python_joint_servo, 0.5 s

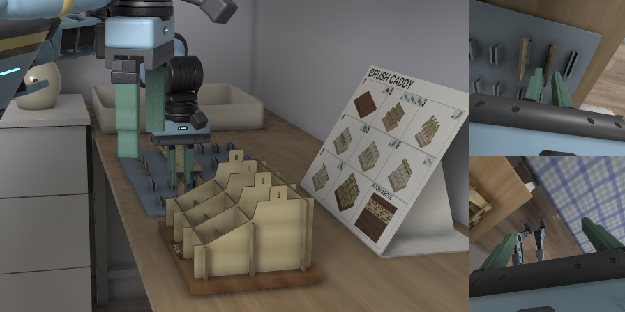R joints 146 54 -89 107 -70 105 -124, 462 -276 1042, 0 1 -100, 1 -100 -1, 110. L joints 136 78 -116 130 84 -79 -16, 383 356 813, 0 1 -100, -92 -38 0, 18. Torso joints 339. Base. Camera 637 -994 1200, -10 96 -24, 99 11 2
right.servo_j([2.542, 0.948, -1.550, 1.875, -1.215, 1.833, -2.173])
right.gripper.move(0.110)
left.servo_j([2.374, 1.358, -2.019, 2.263, 1.474, -1.387, -0.277])
left.gripper.move(0.018)
torso.move(0.339)
base.move(0.000, 0.000, 0.000)

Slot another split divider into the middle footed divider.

left.servo_j([2.359, 1.355, -2.025, 2.260, 1.458, -1.371, -0.275])
left.gripper.move(0.000)
